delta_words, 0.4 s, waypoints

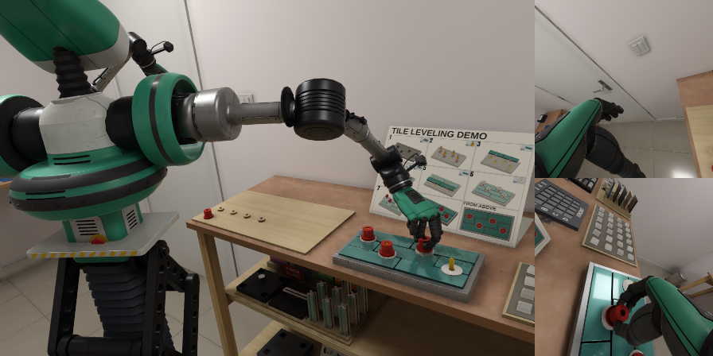R 324 496 806, 1 100 1, 44 0 -90, 19, tips 14 30 124, 24 65 125, 6 62 124, -10 43 56, -22 42 51. L -380 118 1343, 0 100 0, -18 0 -98, 96, tips 15 12 123, 21 -106 124, 4 -106 125, -13 -107 122, -28 -104 102. Base. Camera 1412, -4 33 94, 99 13 0

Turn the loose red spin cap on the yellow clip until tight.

R down 2 away 2 cw 47 close 14t502508498i499495499m500498499r500499500l500500500 L up 1 near 1 B500500501
